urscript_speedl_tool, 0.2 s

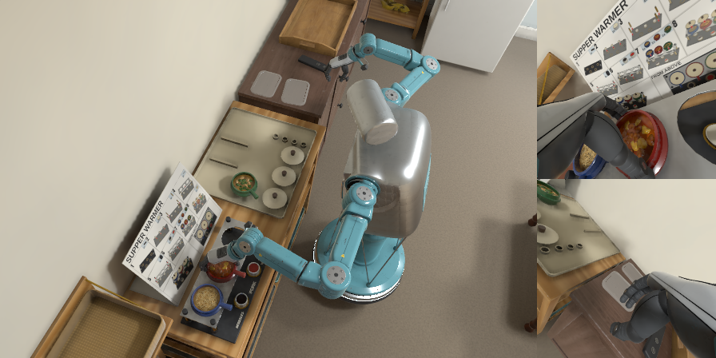R 341 1401 1514, 0 100 0, -98 0 17, 37, tips 15 21 124, 24 73 125, 7 73 125. L -126 1462 636, 0 100 0, 99 0 10, 96, tips 15 13 123, 21 -100 126, 4 -99 125. Base. Camera 1579, 2 82 57, 100 -3 0

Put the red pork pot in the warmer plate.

speedl(in_tool([0.000, 0.000, 0.000, 0.00, 0.00, 0.00]), a=5) # right
rq_move(156) # right
set_thumb([0.000, 0.000, 0.000]) # right
set_index([0.000, 0.000, 0.000]) # right
set_middle([0.000, 0.000, 0.000]) # right
speedl(in_tool([0.002, 0.001, -0.014, 0.00, 0.00, 0.00]), a=5) # left
rq_move(0) # left
set_thumb([0.001, 0.017, -0.008]) # left
set_index([0.001, -0.011, -0.002]) # left
set_middle([-0.001, -0.010, 0.000]) # left
set_base([0.000, 0.000, 0.00])
